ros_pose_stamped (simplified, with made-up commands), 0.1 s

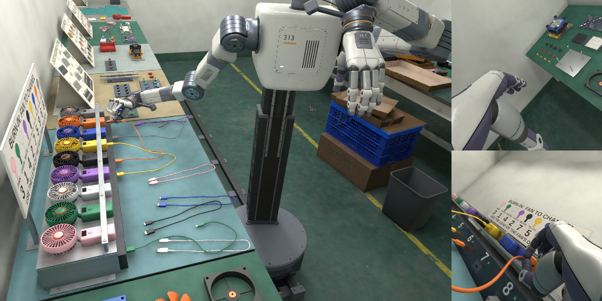R -3 -708 99, 78 -38 -50, 51 -7 85, 0, tips 16 37 107, 19 49 108, 7 45 63, -10 43 56, -22 41 51. L 607 -16 498, 0 0 -100, -100 0 0, 96, tips 15 12 123, 21 -106 124, 4 -106 125, -13 -107 122, -28 -104 102. Base. Camera 1285 -321 791, -84 6 -54, 4 100 5
right_pose: {position: {x: -0.0025, y: -0.7082, z: 0.0992}, orientation: {x: 0.695, y: 0.517, z: 0.231, w: 0.443}}
right_gripper: {position: 0.0000}
right_thumb: {thumb_x: 0.0164, thumb_y: 0.0375, thumb_z: 0.1066}
right_index: {index_x: 0.0195, index_y: 0.0492, index_z: 0.1075}
right_middle: {middle_x: 0.0067, middle_y: 0.0447, middle_z: 0.0628}
right_ring: {ring_x: -0.0101, ring_y: 0.0430, ring_z: 0.0563}
right_little: {little_x: -0.0217, little_y: 0.0414, little_z: 0.0511}
left_pose: {position: {x: 0.6068, y: -0.0156, z: 0.4977}, orientation: {x: 0.707, y: -0.707, z: 0.000, w: 0.000}}
left_gripper: {position: 0.0960}
left_thumb: {thumb_x: 0.0151, thumb_y: 0.0120, thumb_z: 0.1231}
left_index: {index_x: 0.0211, index_y: -0.1057, index_z: 0.1242}
left_middle: {middle_x: 0.0040, middle_y: -0.1062, middle_z: 0.1253}
left_ring: {ring_x: -0.0125, ring_y: -0.1069, ring_z: 0.1216}
left_little: {little_x: -0.0281, little_y: -0.1044, little_z: 0.1022}
base: {forward: 0.0000, left: 0.0000, turn_left: 0.000}

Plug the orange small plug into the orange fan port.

right_pose: {position: {x: -0.0009, y: -0.7098, z: 0.0992}, orientation: {x: 0.695, y: 0.517, z: 0.231, w: 0.443}}
right_thumb: {thumb_x: 0.0184, thumb_y: 0.0474, thumb_z: 0.1016}
right_index: {index_x: 0.0215, index_y: 0.0411, index_z: 0.1015}
right_middle: {middle_x: 0.0066, middle_y: 0.0447, middle_z: 0.0632}
right_ring: {ring_x: -0.0106, ring_y: 0.0427, ring_z: 0.0567}
right_little: {little_x: -0.0220, little_y: 0.0414, little_z: 0.0509}
left_pose: {position: {x: 0.6069, y: -0.0155, z: 0.4974}, orientation: {x: 0.707, y: -0.707, z: 0.000, w: 0.000}}
